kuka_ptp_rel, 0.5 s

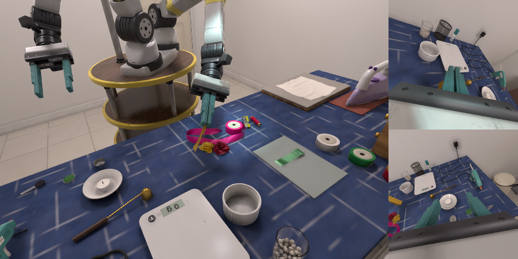R joints 105 7 -15 140 100 55 31, 57 -617 258, 48 -68 -56, -82 -57 0, 65. L joints -34 69 29 82 125 16 30, 470 -562 156, 7 -90 -43, -90 -25 36, 2. Camera 582 -1030 469, -25 78 -57, 96 25 -7

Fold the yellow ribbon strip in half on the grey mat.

L: PTP_REL {A1 -6.26, A2 0.92, A3 -12.38, A4 -7.07, A5 21.06, A6 0.62, A7 3.13}
L: GRIP(5.1)
